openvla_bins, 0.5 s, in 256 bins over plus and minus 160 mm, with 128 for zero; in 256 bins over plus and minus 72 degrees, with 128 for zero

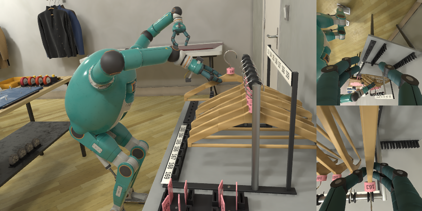R 268 -115 1235, 88 48 0, 19 -35 92, 6, tips 0 -11 145, 12 12 146, -12 12 146. L 149 -397 1806, 11 97 -23, 99 -11 2, 42, tips 0 30 145, 12 -29 147, -12 -29 146. Base. Camera 547, -10 -94 -33

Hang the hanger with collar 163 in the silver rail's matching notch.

134 123 125 128 128 127 0 128 128 128 128 128 128 128 128 128 128 128 128 128 128 128 83 128 128 128 128 128 128 128 128 128 128 128 128
